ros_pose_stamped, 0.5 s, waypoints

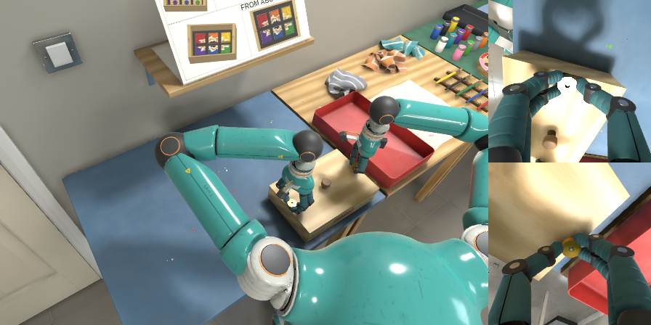R 455 -102 80, 3 -1 -100, 96 -26 3, 15, tips 0 -16 145, 12 13 146, -12 17 146. L 333 124 85, -1 0 -100, 75 67 0, 17, tips 0 16 146, 12 -16 146, -12 -18 146. Base. Camera -139 320 862, 62 -8 -78, -8 -100 3
right_pose: {position: {x: 0.4550, y: -0.1018, z: 0.0803}, orientation: {x: 0.795, y: 0.607, z: 0.006, w: 0.014}}
right_gripper: {position: 0.0145}
right_thumb: {thumb_x: 0.0000, thumb_y: -0.0163, thumb_z: 0.1445}
right_index: {index_x: 0.0115, index_y: 0.0135, index_z: 0.1459}
right_middle: {middle_x: -0.0115, middle_y: 0.0173, middle_z: 0.1464}
left_pose: {position: {x: 0.3328, y: 0.1237, z: 0.0851}, orientation: {x: -0.409, y: -0.912, z: 0.000, w: 0.004}}
left_gripper: {position: 0.0166}
left_thumb: {thumb_x: 0.0000, thumb_y: 0.0165, thumb_z: 0.1455}
left_index: {index_x: 0.0115, index_y: -0.0163, index_z: 0.1463}
left_middle: {middle_x: -0.0115, middle_y: -0.0182, middle_z: 0.1461}
base: {forward: 0.0000, left: 0.0000, turn_left: 0.000}

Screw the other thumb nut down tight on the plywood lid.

right_pose: {position: {x: 0.4551, y: -0.1026, z: 0.0804}, orientation: {x: 0.826, y: 0.563, z: 0.008, w: 0.015}}
right_gripper: {position: 0.0002}
right_thumb: {thumb_x: 0.0000, thumb_y: 0.0053, thumb_z: 0.1346}
right_index: {index_x: 0.0115, index_y: -0.0016, index_z: 0.1396}
right_middle: {middle_x: -0.0115, middle_y: -0.0021, middle_z: 0.1384}
left_pose: {position: {x: 0.3326, y: 0.1236, z: 0.0849}, orientation: {x: -0.410, y: -0.912, z: 0.000, w: 0.004}}
left_gripper: {position: 0.0013}
left_thumb: {thumb_x: 0.0000, thumb_y: 0.0078, thumb_z: 0.1427}
left_index: {index_x: 0.0115, index_y: -0.0100, index_z: 0.1444}
left_middle: {middle_x: -0.0115, middle_y: -0.0138, middle_z: 0.1448}
